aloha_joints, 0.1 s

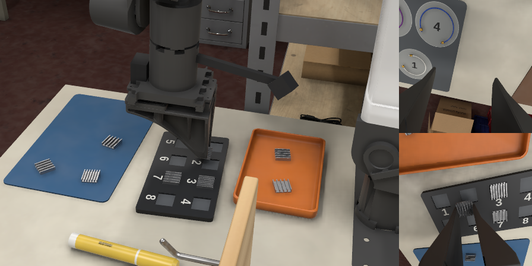R joints -7 2 124 52 89 -11, 289 -335 30, 5 1 -100, -8 100 0, 20. L joints 0 21 82 73 87 2, 396 290 109, 6 -5 -100, -2 100 -5, 75. Camera 160 218 454, 19 -79 -58, -97 -25 1
[-0.002, 0.361, 1.439, 1.281, 1.518, 0.026, 1.00, -0.124, 0.030, 2.158, 0.906, 1.559, -0.200, 0.26]

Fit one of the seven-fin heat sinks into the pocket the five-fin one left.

[-0.002, 0.361, 1.439, 1.281, 1.518, 0.026, 1.00, -0.109, 0.029, 2.178, 0.892, 1.559, -0.188, 0.21]
